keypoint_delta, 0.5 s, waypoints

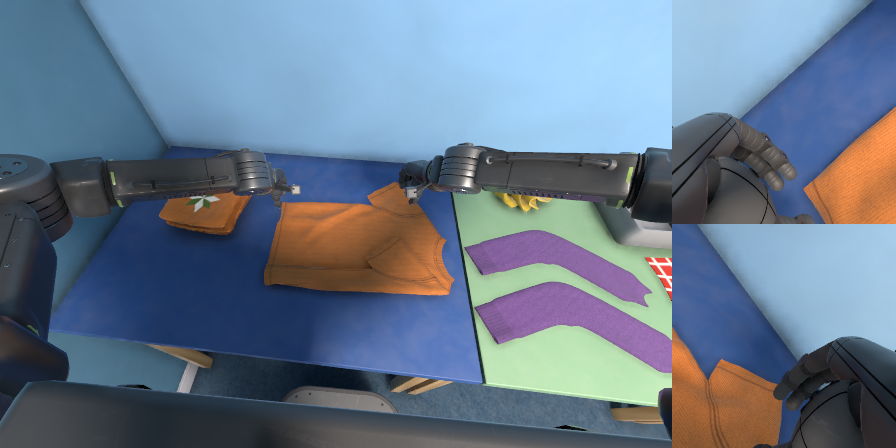R 170 490 441, -2 100 7, -24 -7 97, 36, tips 13 15 105, 18 64 105, 3 64 105, -10 64 102, -23 66 92. L -139 528 456, 0 100 0, -4 0 -100, 28, tips 13 -19 104, 18 -59 105, 3 -60 105, -10 -61 102, -23 -63 92. Base. Head 5 54. Camera 1380, 0 81 58, 100 0 0

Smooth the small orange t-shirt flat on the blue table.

R495555586504498487504504487t500500500m500500500r500500500l500500500 L505529511500501494500501503t500501500i500500500m500499500r500500500l500501500 B500500500
